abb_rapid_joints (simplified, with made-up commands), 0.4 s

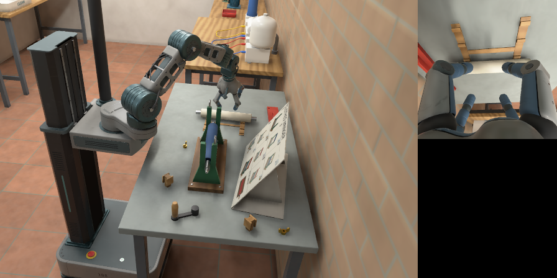R joints 35 -85 40 83 -15 38 -70, 486 361 896, 5 37 -93, -66 71 25, 87, tips 0 -53 157, 54 0 157, 0 53 157, -54 0 157. Torso joints 570. Base. Camera 571 -1192 1693, -9 83 -55, 99 15 5
MoveAbsJ [35.4,-85.2,39.9,82.5,-15.1,37.7,-69.8], v10, fine, tool0;
g_MoveTo 87.3;
Set_thumb [0.0,-53.0,157.3];
Set_index [53.7,0.0,156.9];
Set_middle [0.0,53.3,157.0];
Set_ring [-53.5,0.0,157.0];
Set_torso [570.4];
Set_base [0.0,0.0,0.0];

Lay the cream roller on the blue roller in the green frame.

MoveAbsJ [31.3,-82.3,44.4,79.6,-17.3,38.3,-71.7], v100, fine, tool0;
g_MoveTo 87.1;
Set_thumb [0.0,-53.5,157.5];
Set_index [53.6,0.0,157.0];
Set_middle [0.0,53.1,157.0];
Set_ring [-53.3,0.0,157.0];
